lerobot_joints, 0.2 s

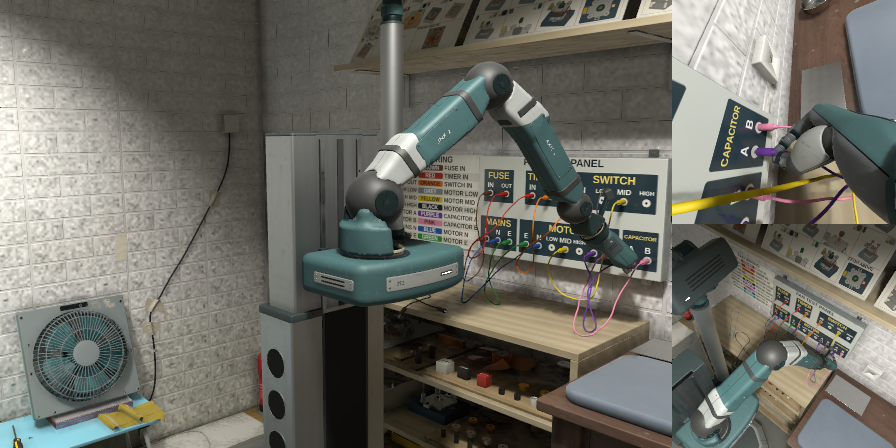R joints -71 43 101 -9 109, 262 653 159, -30 86 -42, 79 -2 -61, 0, tips 14 41 123, 18 51 124, 6 44 68. Torso joints 660. Base. Camera 899 -829 457, -75 65 -14, 66 75 -1
{"j1.pos": -70.6, "j2.pos": 42.6, "j3.pos": 100.8, "j4.pos": -9.1, "j5.pos": 109.0, "grip.pos": 0, "thumb_x.pos": 13.7, "thumb_y.pos": 40.5, "thumb_z.pos": 123.0, "index_x.pos": 18.1, "index_y.pos": 50.7, "index_z.pos": 124.3, "middle_x.pos": 6.5, "middle_y.pos": 43.8, "middle_z.pos": 67.9, "t1.pos": 660.2, "forward.pos": 0.0, "left.pos": 0.0, "turn_left.pos": 0.0}

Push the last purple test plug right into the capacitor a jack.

{"j1.pos": -70.9, "j2.pos": 43.1, "j3.pos": 99.3, "j4.pos": -8.2, "j5.pos": 109.2, "grip.pos": 1, "thumb_x.pos": 17.0, "thumb_y.pos": 56.4, "thumb_z.pos": 116.5, "index_x.pos": 19.8, "index_y.pos": 33.8, "index_z.pos": 116.6, "middle_x.pos": 6.5, "middle_y.pos": 43.8, "middle_z.pos": 64.9, "t1.pos": 660.3, "forward.pos": 0.0, "left.pos": 0.0, "turn_left.pos": 0.0}
